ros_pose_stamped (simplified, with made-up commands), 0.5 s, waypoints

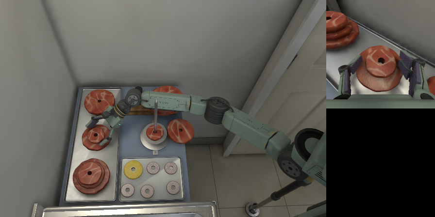R 933 365 43, 22 79 -57, 97 -20 11, 93. Base. Camera 388 591 1089, 33 -43 -84, -75 -66 4
pose: {position: {x: 0.9327, y: 0.3650, z: 0.0433}, orientation: {x: -0.670, y: -0.581, z: -0.386, w: 0.253}}
gripper: {position: 0.0933}
base: {forward: 0.0000, left: 0.0000, turn_left: 0.000}

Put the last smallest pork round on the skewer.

pose: {position: {x: 0.9327, y: 0.3654, z: 0.0434}, orientation: {x: -0.671, y: -0.581, z: -0.386, w: 0.252}}
gripper: {position: 0.0703}
base: {forward: -0.0001, left: -0.0002, turn_left: 0.000}
